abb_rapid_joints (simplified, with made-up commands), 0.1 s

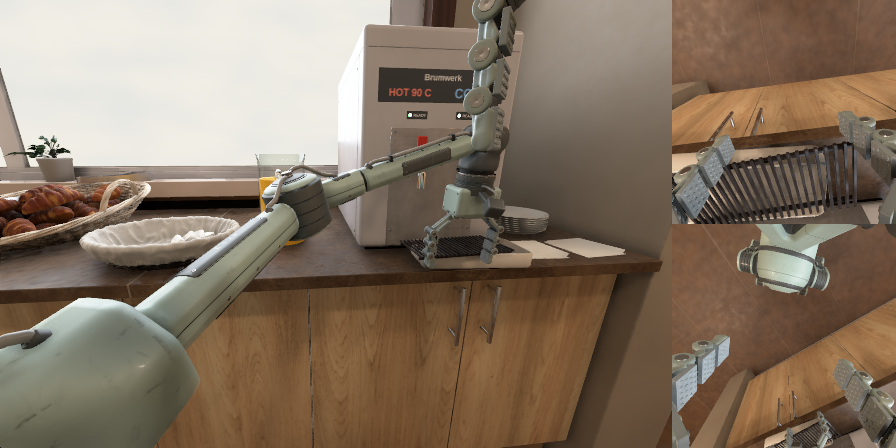R joints 154 14 -99 86 -28 102 -107, 332 31 256, 0 0 -100, 0 100 0, 116. L joints 103 24 -82 60 88 -107 85, 684 182 33, 6 7 -100, -77 64 0, 116. Torso joints 196. Camera 140 59 255, 75 61 -26, 63 -77 0
T_ROB_R: MoveAbsJ [154.5,14.3,-99.3,86.3,-28.1,101.9,-106.6], v10, fine, tool0;
T_ROB_R: g_MoveTo 116.0;
T_ROB_L: MoveAbsJ [102.5,24.4,-82.4,59.6,88.2,-106.5,84.9], v10, fine, tool0;
T_ROB_L: g_MoveTo 116.0;
Set_torso [195.8];

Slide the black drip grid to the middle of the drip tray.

T_ROB_L: MoveAbsJ [102.5,24.5,-82.3,59.5,88.1,-106.4,84.1], v10, fine, tool0;
